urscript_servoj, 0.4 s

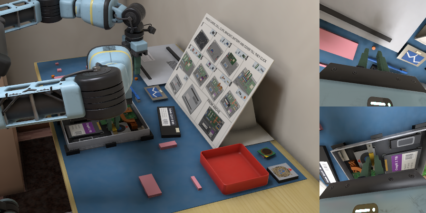R joints 132 24 -105 106 -84 78 -11, 470 -73 36, 1 -1 -100, -100 -1 -1, 11. L joints 124 33 -95 67 -87 87 45, 639 265 43, 0 1 -100, 20 -98 -1, 24. Torso joints 344. Base. Camera 230 -1154 734, 29 82 -50, 94 -33 1
servoj([2.3102, 0.4206, -1.8272, 1.8470, -1.4598, 1.3610, -0.1862]) # right
rq_move(230) # right
servoj([2.1626, 0.5818, -1.6613, 1.1743, -1.5159, 1.5270, 0.7861]) # left
rq_move(199) # left
set_torso([0.344])
set_base([0.000, 0.000, 0.0000])

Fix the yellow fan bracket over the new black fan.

servoj([2.3025, 0.4180, -1.8313, 1.8453, -1.4644, 1.3547, -0.1863]) # right
rq_move(254) # right
servoj([2.1251, 0.5733, -1.6604, 1.1593, -1.5319, 1.4924, 0.6019]) # left
set_base([0.000, 0.000, 0.0001])
